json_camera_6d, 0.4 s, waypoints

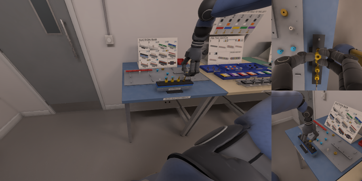R 353 -115 641, 1 78 63, 9 63 -78, 7, tips 0 -16 158, 15 14 160, -15 13 159. Base. Camera 427, 0 -78 -63
{"arm": {"position": [0.353, -0.115, 0.641], "rotation": [0.996, -0.066, 0.060, 0.088, 0.626, -0.775], "gripper": 0.007, "thumb": [0.000, -0.016, 0.158], "index": [0.015, 0.014, 0.160], "middle": [-0.015, 0.013, 0.159]}, "base": [0.000, 0.000, 0.000]}

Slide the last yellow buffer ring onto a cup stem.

{"arm": {"position": [0.352, -0.114, 0.641], "rotation": [0.996, -0.068, 0.065, 0.093, 0.622, -0.777], "gripper": 0.000, "thumb": [0.000, -0.013, 0.157], "index": [0.015, 0.011, 0.158], "middle": [-0.015, 0.012, 0.159]}, "base": [0.000, 0.000, 0.000]}
